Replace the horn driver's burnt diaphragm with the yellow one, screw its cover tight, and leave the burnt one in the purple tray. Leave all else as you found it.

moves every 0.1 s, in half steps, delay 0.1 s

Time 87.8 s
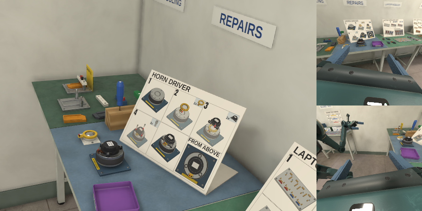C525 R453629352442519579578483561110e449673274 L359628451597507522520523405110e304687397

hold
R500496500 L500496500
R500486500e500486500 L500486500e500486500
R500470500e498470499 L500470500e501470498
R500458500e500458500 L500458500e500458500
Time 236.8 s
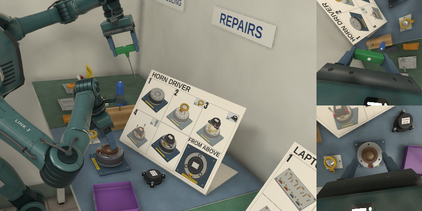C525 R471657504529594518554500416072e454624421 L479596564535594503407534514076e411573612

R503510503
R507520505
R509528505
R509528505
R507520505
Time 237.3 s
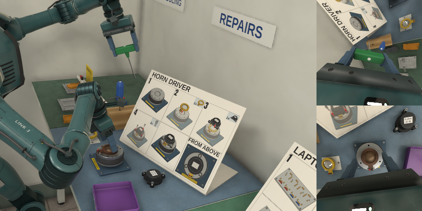C525 R472661505529594518554500416072e453626421 L479596564535594503407534514076e411573612

R503512503
hold
R500502500
hold
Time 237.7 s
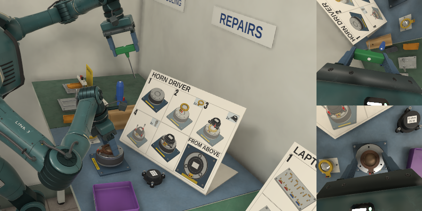C525 R473663505529594518554500416072e453627421 L479596564535594503407534514076e411573612

hold
R500500500500500500460
R500500500500500500460
R500500500500500500460
R500500500500500500460
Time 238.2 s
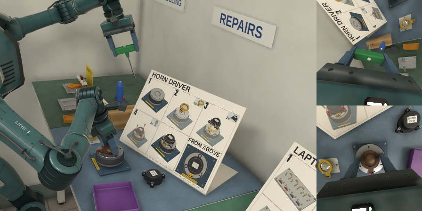C525 R473663505529594518554500416055e453627421 L479596564535594503407534514076e411573612

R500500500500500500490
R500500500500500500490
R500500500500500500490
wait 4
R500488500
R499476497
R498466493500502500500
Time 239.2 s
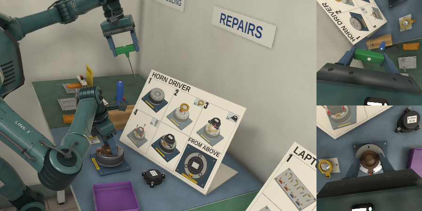C525 R473663505529594518554500416055e453627421 L479596564535594503407534514076e411573612

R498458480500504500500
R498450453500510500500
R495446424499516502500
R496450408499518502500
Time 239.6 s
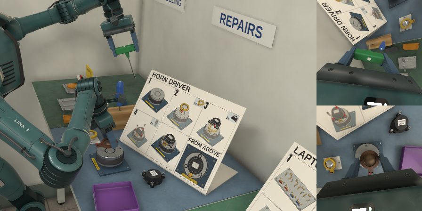C525 R472652498530594517550500413056e453621414 L479597564535594503407534514076e411573612

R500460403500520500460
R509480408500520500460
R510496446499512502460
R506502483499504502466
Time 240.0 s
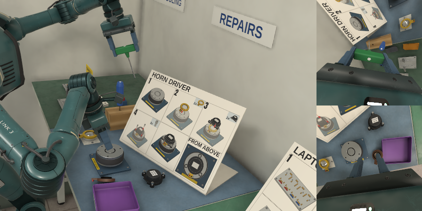C525 R473646478532594513537500407030e447616400 L479596563535594503407534514076e411573612

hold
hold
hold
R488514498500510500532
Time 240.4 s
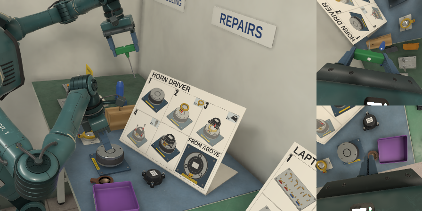C525 R474646478531594513537500407000e447616400 L479596564535594503407534514076e411573612

R475528498499522502500
R465538498501530504500
R461544497501534504500
R459548496499536504500e493528513
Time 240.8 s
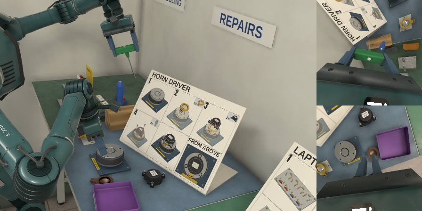C525 R468652478531595507521501402025e445621402 L479596564535594503407534514076e411573612

R459548496499536504500e499514510
R465548496499532502500e500508506
R472550496499528502500e502504505
R486548497499518502500e500504500
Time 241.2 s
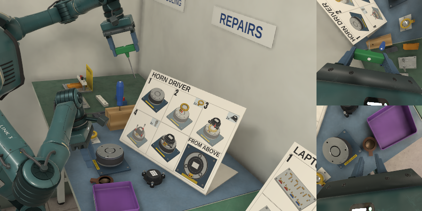C525 R460663477530595499495500400032e445624403 L479597564535594503407534514076e411573612

R501540498
R505524498
hold
hold
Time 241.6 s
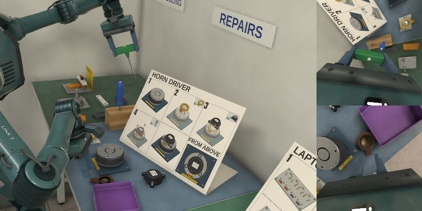C525 R460670476529596497490500401032e444625403 L479596564535594503407534514076e411573612

R500500500
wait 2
R504510499
R506520500
R508526501502498501500
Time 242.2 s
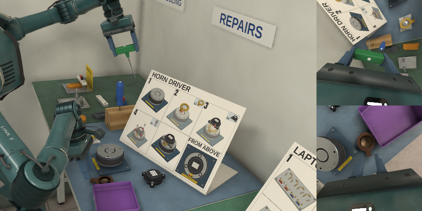C525 R461672476529596497490500401032e444625403 L479596564535594503407534514076e411573612

R508526501
R507520498
R504512499
R502506501
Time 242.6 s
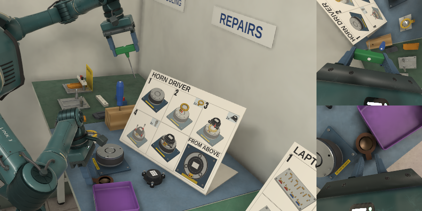C525 R462676476529596498491500400032e443626402 L479596564535594503407534514076e411573612

hold
hold
hold
R500500500500500500468
hold
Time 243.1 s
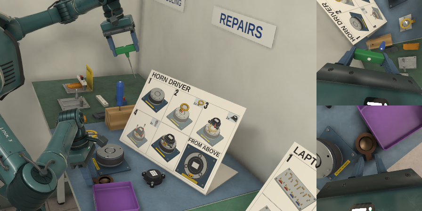C525 R462676477529596498491501400028e443626402 L479596564535594503407534514076e411573612

hold
hold
hold
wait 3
R499490502
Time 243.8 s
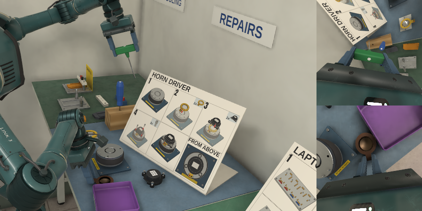C525 R462676477529596498491501400015e442626402 L479596564535594503407534514076e411573612

R499476504
R499458504
R501448498
R511454481500492500500
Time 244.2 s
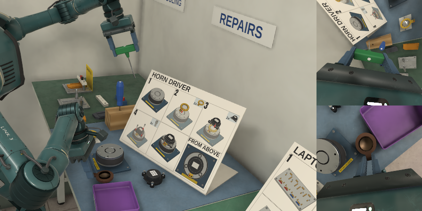C525 R462670477529596498491501400015e444625403 L479596564535594503407534514076e411573612

R523468459499482502500
R533486442499474502500
R538498433500470500500
R540504429500470500500
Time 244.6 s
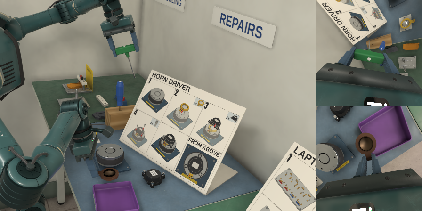C525 R468664466529596503509500400015e438615390 L479596564535594503407534514076e411573612

R538504433500472500500
R533502442500476500500
R524502455501480498500
R515502476
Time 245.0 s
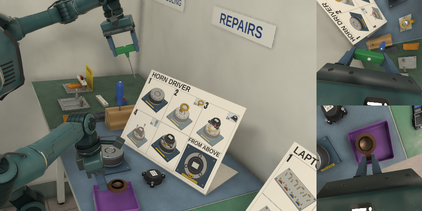C525 R475665453528596508527501404015e430606380 L479596564535594503407534514076e411573612

R505500491500496500500
hold
hold
hold
R500516500
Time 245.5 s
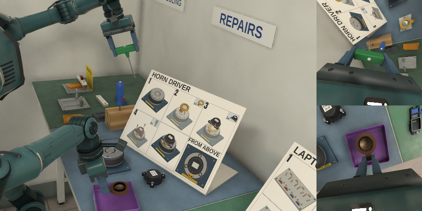C525 R476665452528596509528501404015e429605379 L479596564535594503407534514076e411573612

R500532500
R500544500
R498546499
R498534499
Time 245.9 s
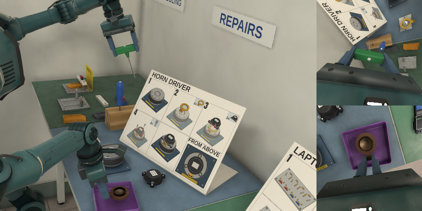C525 R476671452528596509528501404015e429607380 L479596564535594503407534514076e411573612

R500516500
hold
hold
R500502500499500502525
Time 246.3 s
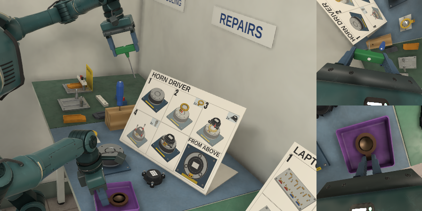C525 R476675452528596509528501404015e429609380 L479596564535594503407534514076e411573612

hold
hold
R500500500
hold
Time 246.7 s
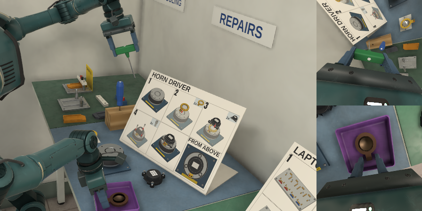C525 R476676452527596508528501404040e429609381 L479597564535594503407534514076e411573612

hold
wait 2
R500480500500500500532
R499460504
R495446515500498500500
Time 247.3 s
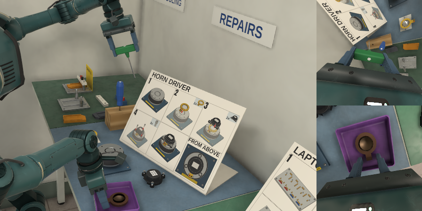C525 R476673452527596509528501404049e429608380 L479596564535594503407534514076e411573612

R488444534501496498500
R480458563501490498500e537510528
R470476585500486500500
R467484594500486500500
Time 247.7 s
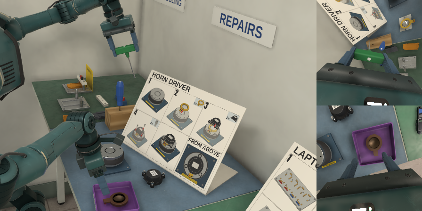C525 R472663462528595510533501406072e436610386 L479596564535594503407534514076e411573612

R466486596501486498500
R466486596501484498500
R466486596501484498500
R466490596501486498500
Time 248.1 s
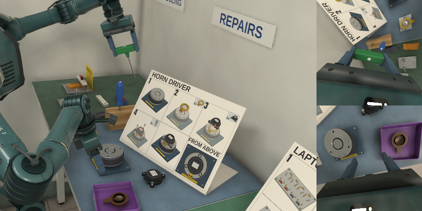C525 R466660480527595513542500409072e445617398 L479596564535594503407534514076e411573612

R466490598503486499500e543520596
R466494596501486498500
R466496596501484498500
R466498596501484498500
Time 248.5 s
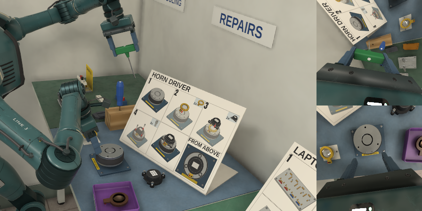C525 R458658503527595517553500415072e456623424 L479596564535594503407534514076e411573612

R466498596503486499500
R464500596503486499500
R466502596501484498500
R468504597501484498500
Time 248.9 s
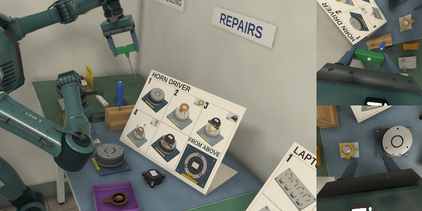C525 R450658524526594521562500421072e458625445 L479596564535594503407534514076e411573612

R473510590501486498500
R484520562503490499500
R496526535
R502518511
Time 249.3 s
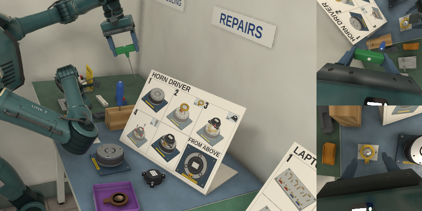C525 R446661540525594523568500427072e456626458 L479596564535594503407534514076e411573612

R501506503
R500500500
hold
hold
R504512501
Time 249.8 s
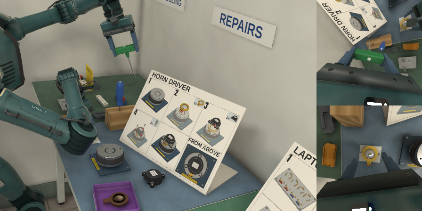C525 R446662541524594524568501427072e455626458 L479596564535594503407534514076e411573612

R507526505500498500500
R508534507
R506534506498498499500
R506528506
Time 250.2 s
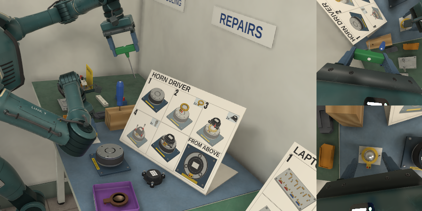C525 R447667542524594524569500428072e455627458 L479596564535594503407534514076e411573612

R504522506
R504518506
R503512503
R502506501
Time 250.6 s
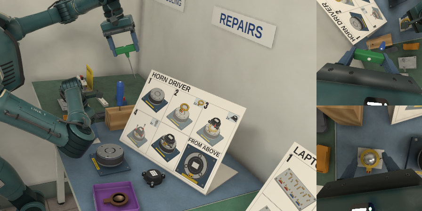C525 R448672544524594523569500428072e454629458 L479596564535594503407534514076e411573612

hold
hold
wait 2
R500500500500500500460
R500500500500500500460
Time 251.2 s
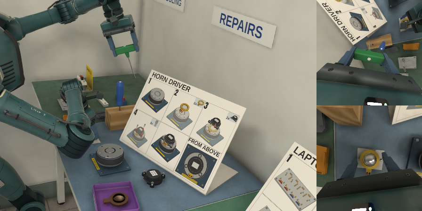C525 R448673544524594523569500428072e454629458 L479596564535594503407534514076e411573612

R500500500500500500460
R500500500500500500460
R500500500500500500490
R500500500500500500490
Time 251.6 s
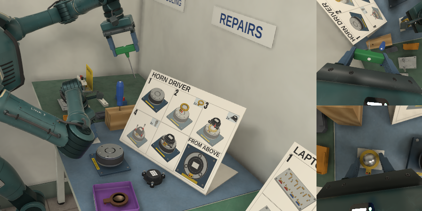C525 R448673544524594523569500428055e454629458 L479596564535594503407534514076e411573612

R500500500500500500490
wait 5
R500488500
R500474500
R500464500
R501458496
